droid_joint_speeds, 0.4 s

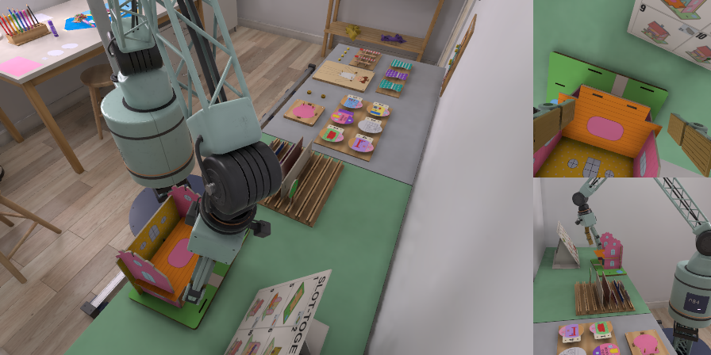R joints 92 41 95 -13 59 -41, -67 -729 155, -18 25 -95, -69 -72 -6, 151. Torso joints 72. Base. Camera -133 -1080 790, 37 57 -73, 85 -52 2

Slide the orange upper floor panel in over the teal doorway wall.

[0.14, -0.26, 0.22, 0.09, -0.15, -1.35, 0.00, 0.000, 0.000, 0.000, 0.000]
